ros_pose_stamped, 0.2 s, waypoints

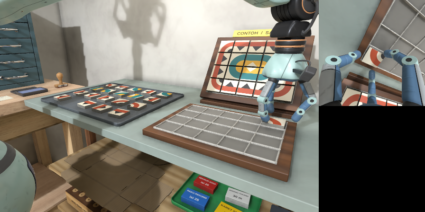R 489 -460 49, 1 -1 -100, 4 100 -1, 63, tips 0 -38 146, 35 20 147, -35 20 147. Base. Camera -68 -480 229, 78 54 -31, 56 -83 -1
pose: {position: {x: 0.4885, y: -0.4603, z: 0.0490}, orientation: {x: 0.019, y: 1.000, z: -0.005, w: 0.004}}
gripper: {position: 0.0630}
thumb: {thumb_x: 0.0000, thumb_y: -0.0376, thumb_z: 0.1462}
index: {index_x: 0.0349, index_y: 0.0202, index_z: 0.1468}
middle: {middle_x: -0.0351, middle_y: 0.0204, middle_z: 0.1469}
base: {forward: 0.0000, left: 0.0000, turn_left: 0.000}

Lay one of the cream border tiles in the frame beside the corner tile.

pose: {position: {x: 0.4885, y: -0.4603, z: 0.0497}, orientation: {x: 0.019, y: 1.000, z: -0.005, w: 0.003}}
gripper: {position: 0.0626}
thumb: {thumb_x: 0.0000, thumb_y: -0.0399, thumb_z: 0.1462}
index: {index_x: 0.0341, index_y: 0.0192, index_z: 0.1469}
middle: {middle_x: -0.0338, middle_y: 0.0202, middle_z: 0.1469}
base: {forward: -0.0001, left: 0.0000, turn_left: 0.000}
